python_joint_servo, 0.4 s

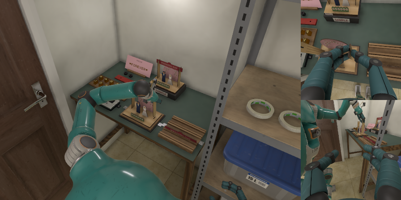R joints 15 21 49 135 -58 96 -138, 299 -238 112, 26 96 -9, 97 -26 3, 60, tips 0 -39 145, 12 38 146, -12 38 146. L joints 90 67 -33 123 57 -106 153, 566 226 157, 61 11 -78, 6 -99 -9, 0, tips 0 6 144, 12 -7 146, -12 -7 146. Torso joints 354. Base. Camera -193 -252 951, 62 41 -66, 55 -83 0
right.servo_j([0.262, 0.373, 0.860, 2.348, -1.008, 1.668, -2.408])
right.gripper.move(0.060)
right.move_thumb(0.000, -0.039, 0.145)
right.move_index(0.012, 0.038, 0.146)
right.move_middle(-0.012, 0.038, 0.146)
left.servo_j([1.563, 1.172, -0.576, 2.153, 1.000, -1.850, 2.676])
left.gripper.move(0.000)
left.move_thumb(0.000, 0.006, 0.144)
left.move_index(0.012, -0.007, 0.146)
left.move_middle(-0.012, -0.007, 0.146)
torso.move(0.354)
base.move(0.000, 0.000, 0.000)

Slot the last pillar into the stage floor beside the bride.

right.gripper.move(0.061)
left.servo_j([1.558, 1.172, -0.577, 2.155, 0.996, -1.847, 2.676])
left.move_thumb(0.000, -0.021, 0.126)
left.move_index(0.012, 0.016, 0.132)
left.move_middle(-0.012, 0.018, 0.132)
